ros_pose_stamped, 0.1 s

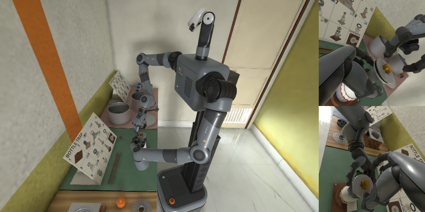R 373 -76 235, -3 2 -100, 77 63 -1, 39, tips 17 8 116, 27 84 117, 6 43 75, -13 40 66. L 374 -70 164, -63 -76 -17, -78 60 20, 36, tips 17 -10 123, 27 -82 125, 6 -44 76, -13 -40 67. Base. Camera 501 663 930, -28 -79 -54, -95 30 4
right_pose: {position: {x: 0.3733, y: -0.0764, z: 0.2350}, orientation: {x: -0.428, y: -0.904, z: -0.004, w: 0.016}}
right_gripper: {position: 0.0392}
right_thumb: {thumb_x: 0.0172, thumb_y: 0.0082, thumb_z: 0.1156}
right_index: {index_x: 0.0272, index_y: 0.0845, index_z: 0.1168}
right_middle: {middle_x: 0.0056, middle_y: 0.0433, middle_z: 0.0749}
right_ring: {ring_x: -0.0131, ring_y: 0.0402, ring_z: 0.0662}
left_pose: {position: {x: 0.3740, y: -0.0697, z: 0.1638}, orientation: {x: 0.393, y: -0.654, z: 0.216, w: 0.609}}
left_gripper: {position: 0.0364}
left_thumb: {thumb_x: 0.0170, thumb_y: -0.0100, thumb_z: 0.1231}
left_index: {index_x: 0.0267, index_y: -0.0821, index_z: 0.1252}
left_middle: {middle_x: 0.0056, middle_y: -0.0437, middle_z: 0.0756}
left_ring: {ring_x: -0.0131, ring_y: -0.0403, ring_z: 0.0667}
base: {forward: 0.0000, left: 0.0000, turn_left: 0.000}

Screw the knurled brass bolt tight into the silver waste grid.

right_pose: {position: {x: 0.3717, y: -0.1061, z: 0.2482}, orientation: {x: -0.494, y: -0.863, z: -0.049, w: 0.089}}
right_gripper: {position: 0.0397}
right_thumb: {thumb_x: 0.0173, thumb_y: 0.0083, thumb_z: 0.1156}
right_index: {index_x: 0.0270, index_y: 0.0845, index_z: 0.1169}
right_middle: {middle_x: 0.0056, middle_y: 0.0433, middle_z: 0.0750}
right_ring: {ring_x: -0.0133, ring_y: 0.0406, ring_z: 0.0661}
left_pose: {position: {x: 0.3930, y: -0.0443, z: 0.1643}, orientation: {x: 0.401, y: -0.659, z: 0.220, w: 0.596}}
left_gripper: {position: 0.0368}
left_thumb: {thumb_x: 0.0171, thumb_y: -0.0101, thumb_z: 0.1231}
left_index: {index_x: 0.0265, index_y: -0.0815, index_z: 0.1244}
left_middle: {middle_x: 0.0056, middle_y: -0.0437, middle_z: 0.0759}
left_ring: {ring_x: -0.0132, ring_y: -0.0405, ring_z: 0.0661}
base: {forward: 0.0000, left: -0.0003, turn_left: 0.000}
